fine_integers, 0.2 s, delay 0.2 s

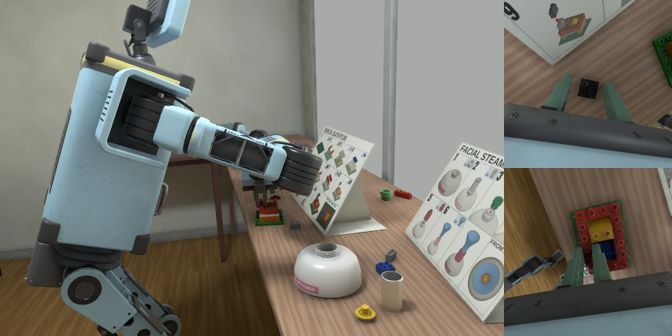R 422 0 62, 17 34 -93, 89 -45 0, 14. L 575 167 41, 14 -35 -93, -92 -39 0, 47. Base. Camera -101 -1084 478, 41 88 -24, 90 -43 -7
42210,17,6229,-24664,-15276,-4873,1397,57546,16734,4105,24036,-15979,4687,4738,0,0,0

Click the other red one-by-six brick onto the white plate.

42214,52,5015,-24685,-15282,-4766,13,57545,16740,4122,24035,-15979,4685,4738,16,-7,1
